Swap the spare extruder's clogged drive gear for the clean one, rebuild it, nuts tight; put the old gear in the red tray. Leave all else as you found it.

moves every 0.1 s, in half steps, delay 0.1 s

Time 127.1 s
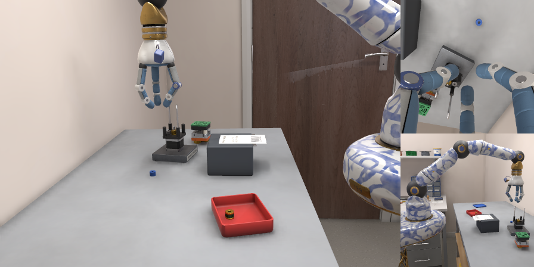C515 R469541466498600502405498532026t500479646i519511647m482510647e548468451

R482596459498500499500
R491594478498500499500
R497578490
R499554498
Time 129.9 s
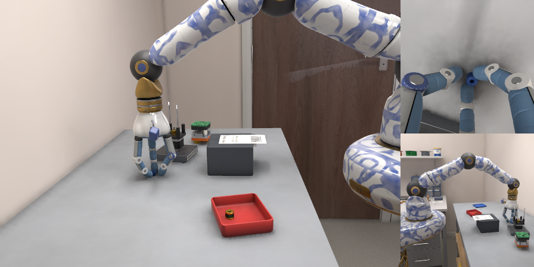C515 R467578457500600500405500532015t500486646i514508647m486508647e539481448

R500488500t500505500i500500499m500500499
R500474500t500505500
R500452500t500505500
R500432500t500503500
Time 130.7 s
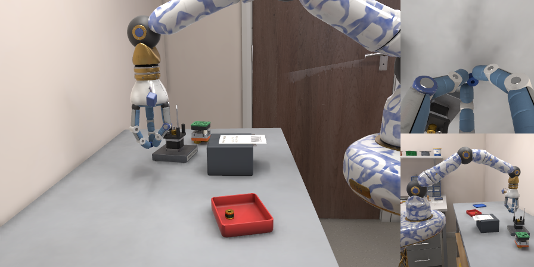C515 R467553458499600500405499532009t500493646i514507647m486507646e546471448

R518414549
R523446566
R529476585
R535492600
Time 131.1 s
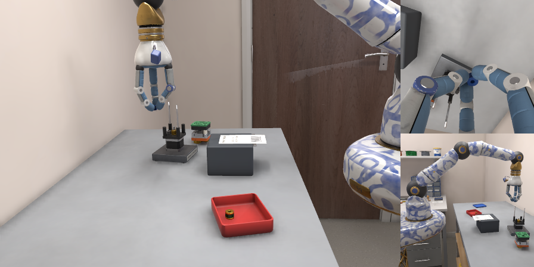C515 R471537470499600500405499532009t500494646i514507647m486507646e550466453

R536500596
R532502580
R520502555
R512502534
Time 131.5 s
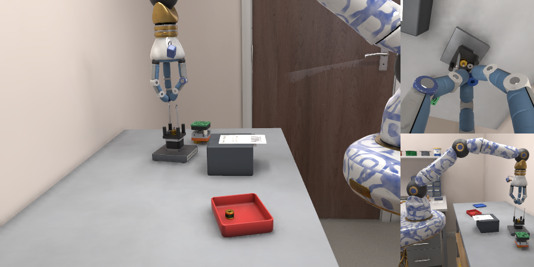C515 R477537487500600500405500532009t500494646i514507647m486507646e553465460

R506502515
hold
R500500500
hold
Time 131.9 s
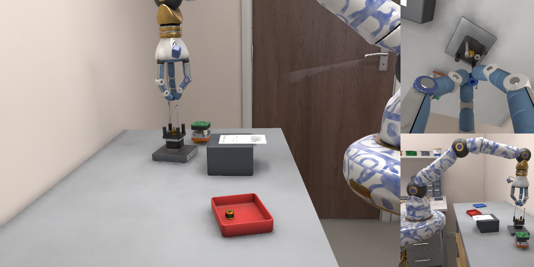C515 R479537491500600500405500532009t500494646i514507647m486507646e553465461

hold
R500504500501500504500e510492505
R502510499500500508500
R504522499500500508500
R501538498
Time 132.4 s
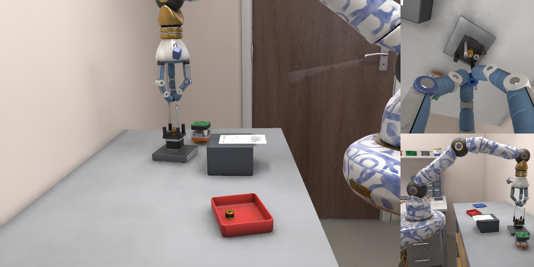C515 R479538491497600501405497532009t500494646i514507647m486507646e555464462

R500552500501500502500
R500562500
R502554499
R500542500
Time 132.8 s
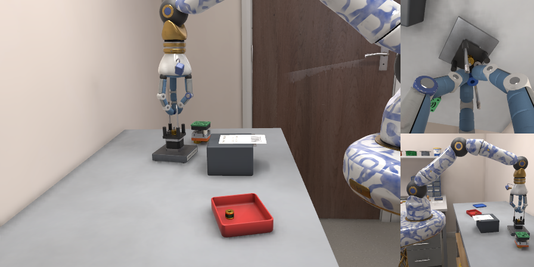C515 R479550491495600501405495532009t500494646i514507647m486507646e554465463

R500530500
R500524500
R500520500
R502516499
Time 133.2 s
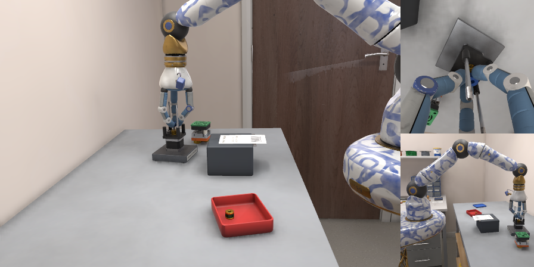C515 R479557491495600501405495532009t500494646i514507647m486507646e553467463

R502508499
R500502500i496500498
hold
hold
Ri498500500m501500500
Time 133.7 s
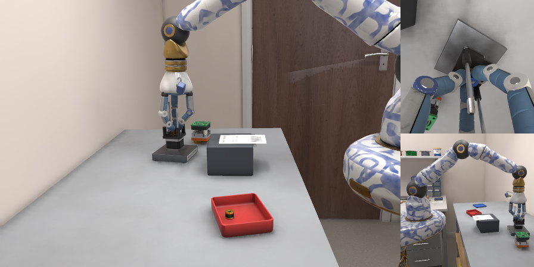C515 R479558491495600501405495532009t500494646i513508646m486507646e553467463

R500500500500498500500t500499500i500500501m501500500
Ri501500500m499500500
R500498500500500500500t500498500i501501500m498501500
R500490500t500497500i502501500
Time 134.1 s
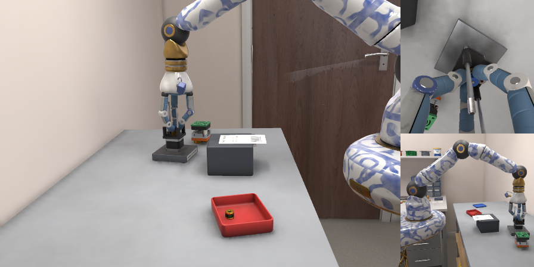C515 R479558491495600501405495531011t500493646i515508647m485508647e553467463

R500478500t500497500i503502500m497502500
R500456500t500487501i507504500m493505500
R500438500t500483501i511507500m489507500
R500430500t500480500i514508500m486509500
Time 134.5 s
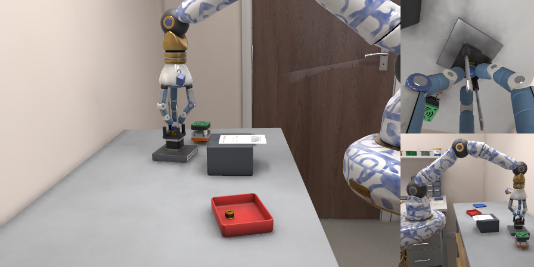C515 R479552491495600501405495531025t500484647i519511647m480511647e554466463

R500432500t500481500i515509500m484510500
R500446500500498500500t500483500i515509500m485509500
R503462503500494500500i509505500m491505500
R511474518499486498500i503502500m497502500
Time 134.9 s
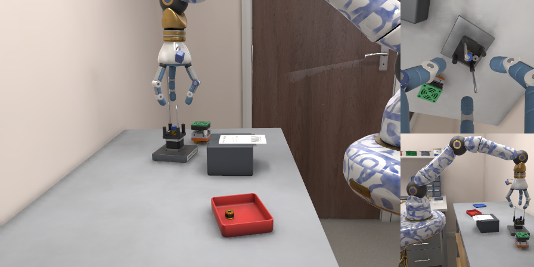C515 R480538491495600501405495529070t500459647i538522647m461522647e557462462

R522482533501476498500m501500500
R538490553502466499500m502499500
R551496567502460499500
R558500577499454498500
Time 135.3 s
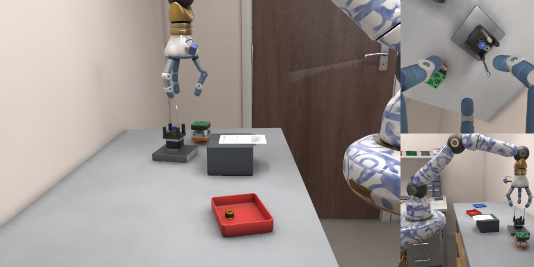C515 R487535502496600501400495507071t500457647i538522647m462522647e561460467

R558506579501452496500
R557522575501448498500
R550540565501444498500
R537562550501442498500
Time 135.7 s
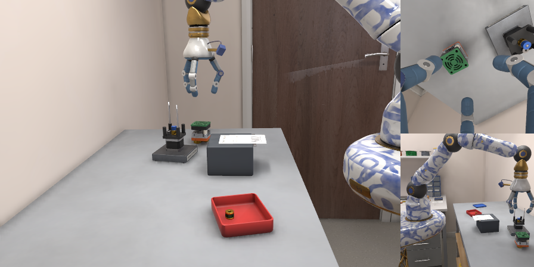C515 R499540518498600500405498468070t500457647i538522647m463522647e566460475

R524576533501444498500
R514574519499454498500
R507564508499466498500
R503546503502478499500
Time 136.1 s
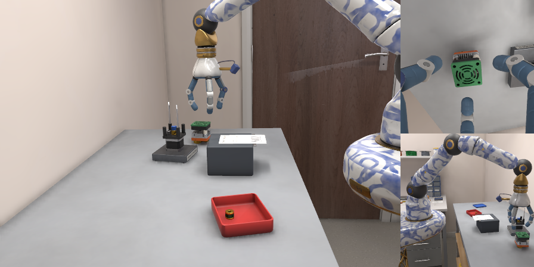C515 R502555523500600499422499438070t500457647i538522647m463522647e566465481

R502526499502486499500
R502510499
R500504500
hold
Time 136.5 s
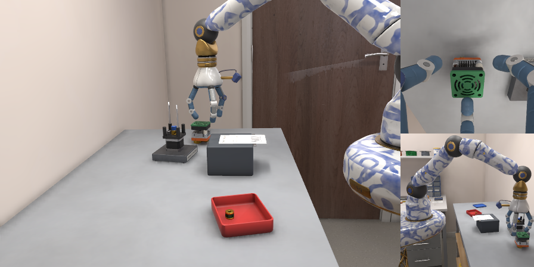C515 R503559523500600500426500433070t500457647i538522647m463522647e565466482

hold
Rt500510500i493496500m492504500
Rt500507501i496497501m491505500
Rt500507501i496497501m491505500
Rt500507501i495497501m492505500
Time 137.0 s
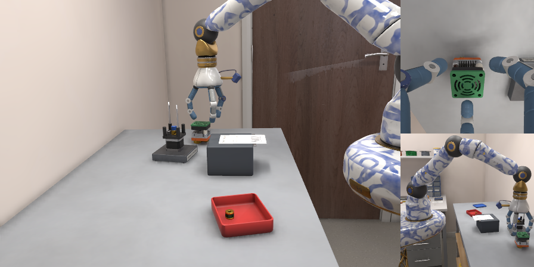C515 R503559523500600500426500433068t500465648i534519648m455526647e565466482

Rt500509499i494497500m491505499
Rt500509499i494497500m492505499
Rt500509498i494497499m494504499
Rt500506499i494497499m496502500
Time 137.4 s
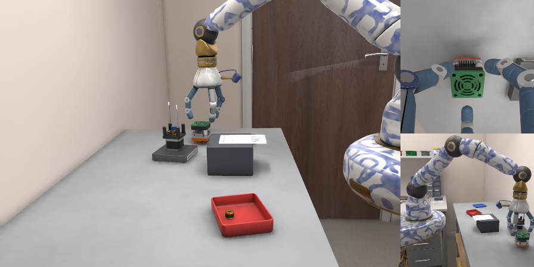C515 R503559523500600500425500433063t500476647i527515648m446531646e565466482

Ri494497499m497502500
Ri494497499m497501500
Ri495497499m498501500
hold
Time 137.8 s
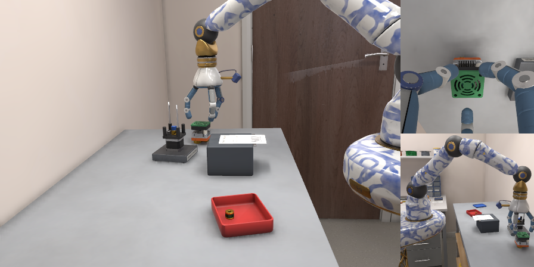C515 R503559523500600500425500433058t500479646i520512647m442533646e565466482

hold
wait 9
R500508500
R499518498
R499534498
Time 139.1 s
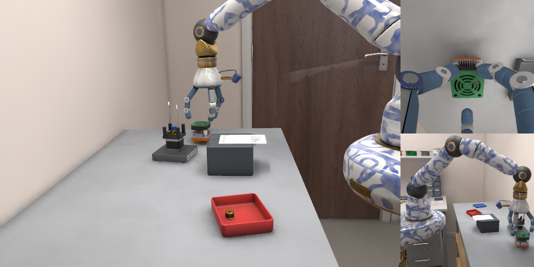C515 R503560523500600500425500433057t500479646i519511647m442533646e565467482

R500548500
R500554500
R500552500
R500540500
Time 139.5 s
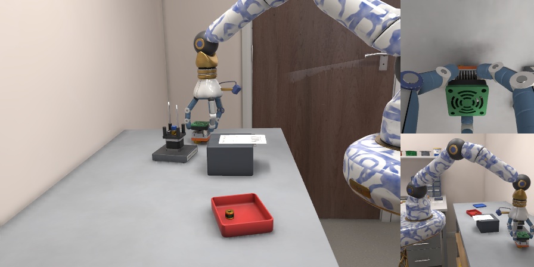C515 R502570523500600500426500433057t500479646i519511646m442533646e562471484

R500528500
R496514501
R494506502
R495502504
